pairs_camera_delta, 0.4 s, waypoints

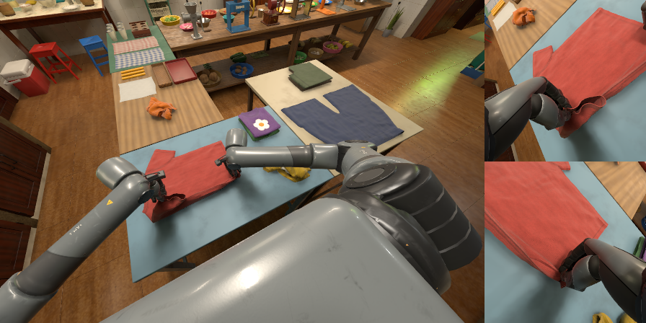R -34 57 733, 27 80 53, -51 -35 79, 0, tips 16 46 120, 24 56 124, 6 57 125, -13 51 121. L -301 136 606, 16 82 55, 33 48 -82, 0, tips 16 -44 121, 24 -56 125, 6 -55 124, -13 -50 121. Base. Camera 688, 0 -55 -83

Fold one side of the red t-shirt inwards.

R: position x=+9 y=+16 z=-11 rotation rx=-0.1 ry=+0.0 rz=-0.1 thumb thumb_x=+5 thumb_y=+23 thumb_z=-12 index index_x=-1 index_y=-18 index_z=-8 middle middle_x=+0 middle_y=-10 middle_z=-5 ring ring_x=+0 ring_y=+0 ring_z=+0 | L: position x=+9 y=+17 z=-10 rotation rx=-0.5 ry=+0.0 rz=+0.0 thumb thumb_x=+5 thumb_y=-25 thumb_z=-13 index index_x=-2 index_y=+20 index_z=-9 middle middle_x=+0 middle_y=+9 middle_z=-4 ring ring_x=+0 ring_y=+0 ring_z=+0 | base forward=+22 left=+0 turn_left=-0.3
